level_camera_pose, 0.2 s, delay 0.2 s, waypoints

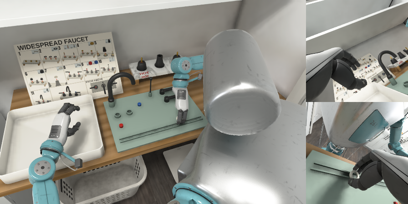R 132 664 605, 1 100 0, -6 0 -100, 25, tips 16 26 124, 21 67 125, 4 66 125. L -265 561 508, 15 52 84, 8 84 -53, 40, tips 15 -19 124, 21 -75 125, 4 -74 125. Base. Camera 709, 1 69 73, 100 -2 0
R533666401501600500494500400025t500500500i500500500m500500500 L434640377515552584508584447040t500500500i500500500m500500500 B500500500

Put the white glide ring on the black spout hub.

R530660416500600500467500406010t501509498i500494498m500496499 L434640377515552584509584446040t500501500
